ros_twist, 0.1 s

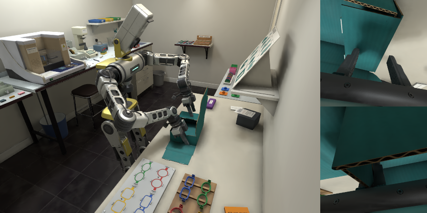R 493 -152 18, 49 0 -87, -1 100 0, 2. L 470 67 91, 36 -1 -93, -1 100 -1, 58. Base. Camera 683 -1018 736, -33 81 -48, 93 37 -2

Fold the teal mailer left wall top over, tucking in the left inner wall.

right_twist: {linear: {x: 0.000, y: 0.000, z: 0.000}, angular: {x: 0.00, y: 0.00, z: 0.00}}
right_gripper: {position: 0.000}
left_twist: {linear: {x: 0.021, y: -0.013, z: -0.086}, angular: {x: -0.01, y: -0.32, z: 0.01}}
left_gripper: {position: 0.052}
cmd_vel: {linear: {x: 0.000, y: 0.000}, angular: {z: 0.00}}
